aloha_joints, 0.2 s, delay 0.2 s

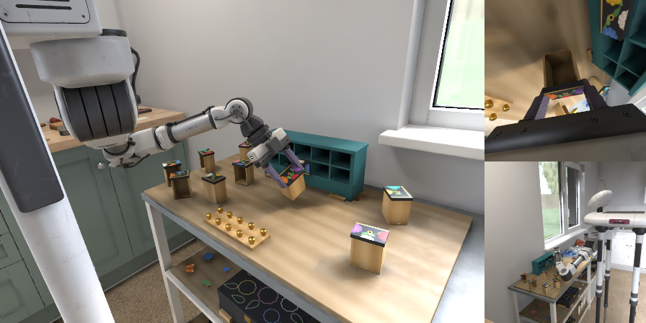R joints -75 62 92 132 -74 -71 -128, 644 -82 114, 26 -54 -80, 91 -15 39, 59. Torso joints 651. Base. Camera 99 -490 427, 63 69 -36, 71 -70 -8
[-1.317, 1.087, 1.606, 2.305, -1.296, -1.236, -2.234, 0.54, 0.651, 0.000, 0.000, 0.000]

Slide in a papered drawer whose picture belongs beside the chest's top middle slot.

[-1.396, 1.199, 1.709, 2.421, -0.999, -1.157, -1.896, 0.40, 0.650, 0.000, 0.000, 0.000]
